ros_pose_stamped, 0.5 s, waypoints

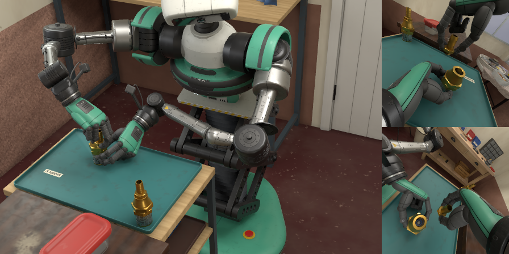R 535 -124 121, 1 -1 -100, 4 100 -1, 20, tips 15 29 124, 24 66 125, 6 63 124, -10 43 56, -22 42 51. L 488 -162 34, 47 -73 -50, -84 -54 1, 33, tips 15 -24 124, 24 -72 125, 6 -72 125, -10 -43 56, -22 -42 51. Base. Camera 1493 730 1019, -71 -41 -57, -47 88 -6
right_pose: {position: {x: 0.5351, y: -0.1237, z: 0.1208}, orientation: {x: 0.022, y: 1.000, z: -0.003, w: 0.003}}
right_gripper: {position: 0.0201}
right_thumb: {thumb_x: 0.0152, thumb_y: 0.0291, thumb_z: 0.1237}
right_index: {index_x: 0.0240, index_y: 0.0659, index_z: 0.1254}
right_middle: {middle_x: 0.0060, middle_y: 0.0626, middle_z: 0.1244}
right_ring: {ring_x: -0.0098, ring_y: 0.0430, ring_z: 0.0560}
right_little: {little_x: -0.0219, little_y: 0.0419, little_z: 0.0510}
left_pose: {position: {x: 0.4881, y: -0.1625, z: 0.0336}, orientation: {x: 0.761, y: -0.413, z: 0.437, w: 0.242}}
left_gripper: {position: 0.0327}
left_thumb: {thumb_x: 0.0150, thumb_y: -0.0241, thumb_z: 0.1241}
left_index: {index_x: 0.0236, index_y: -0.0718, index_z: 0.1247}
left_middle: {middle_x: 0.0056, middle_y: -0.0718, middle_z: 0.1249}
left_ring: {ring_x: -0.0102, ring_y: -0.0433, ring_z: 0.0559}
left_little: {little_x: -0.0219, little_y: -0.0419, little_z: 0.0509}
base: {forward: 0.0000, left: 0.0000, turn_left: 0.000}

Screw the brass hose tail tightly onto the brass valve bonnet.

right_pose: {position: {x: 0.4907, y: -0.1648, z: 0.1331}, orientation: {x: 0.046, y: 0.999, z: -0.001, w: -0.002}}
right_gripper: {position: 0.0052}
right_thumb: {thumb_x: 0.0175, thumb_y: 0.0447, thumb_z: 0.1189}
right_index: {index_x: 0.0223, index_y: 0.0547, index_z: 0.1223}
right_middle: {middle_x: 0.0058, middle_y: 0.0577, middle_z: 0.1222}
right_ring: {ring_x: -0.0099, ring_y: 0.0433, ring_z: 0.0560}
right_little: {little_x: -0.0213, little_y: 0.0411, little_z: 0.0517}
left_pose: {position: {x: 0.4876, y: -0.1626, z: 0.0334}, orientation: {x: 0.761, y: -0.414, z: 0.438, w: 0.241}}
left_gripper: {position: 0.0180}
left_thumb: {thumb_x: 0.0146, thumb_y: -0.0421, thumb_z: 0.1192}
left_index: {index_x: 0.0227, index_y: -0.0618, index_z: 0.1227}
left_middle: {middle_x: 0.0053, middle_y: -0.0628, middle_z: 0.1226}
left_ring: {ring_x: -0.0107, ring_y: -0.0437, ring_z: 0.0552}
left_little: {little_x: -0.0215, little_y: -0.0419, little_z: 0.0509}
base: {forward: 0.0000, left: 0.0001, turn_left: 0.000}
